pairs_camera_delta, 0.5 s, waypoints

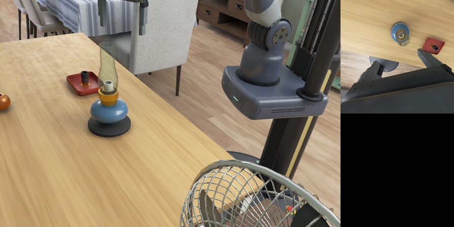R -129 -238 828, -8 83 55, -91 -28 30, 110. Base. Camera 1346, 8 -83 -55

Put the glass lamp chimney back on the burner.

position x=+60 y=-10 z=+25 rotation rx=+0.1 ry=+0.1 rz=-0.1 | base forward=+1 left=+0 turn_left=+0.0
